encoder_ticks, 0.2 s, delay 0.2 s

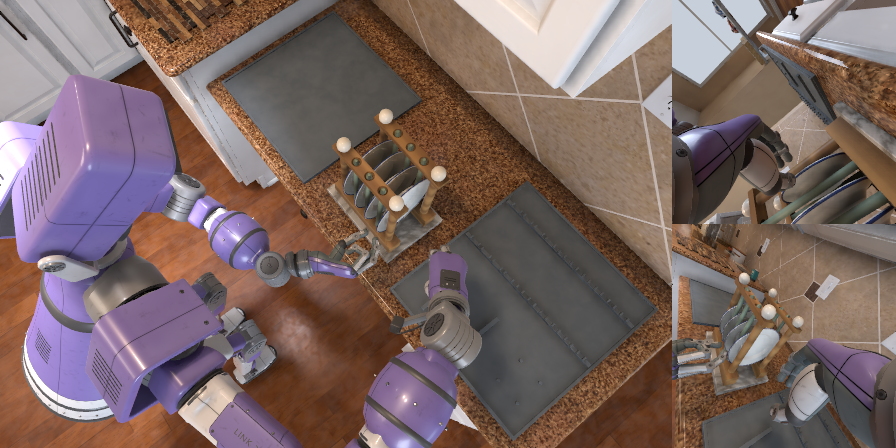R joints 78 87 -51 100 113 -49 -34, 497 -381 227, 14 10 -98, 79 59 17, 33, tips 15 23 124, 23 71 126, 6 71 125, -10 40 66. L joints 56 -1 -82 89 -63 -49 -6, 475 -220 136, 99 6 10, -6 100 1, 15, tips 15 -32 124, 23 -62 125, 7 -62 126, -10 -40 66. Torso joints 417. Base. Camera 250 -430 1118, 19 27 -94, 74 -67 -5
2940,3042,1473,3180,3328,1487,1664,33,15,23,124,23,71,126,6,71,125,-10,40,66,2690,2037,1120,3066,1333,1491,1975,15,15,-32,124,23,-62,125,7,-62,126,-10,-40,66,417,0,0,2048

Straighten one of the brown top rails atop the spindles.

2940,3042,1473,3180,3328,1487,1663,33,15,23,124,23,71,126,7,71,125,-10,40,66,2661,2161,1106,3283,1412,1461,1883,40,15,-19,124,23,-74,125,7,-75,126,-10,-40,66,418,0,0,2048
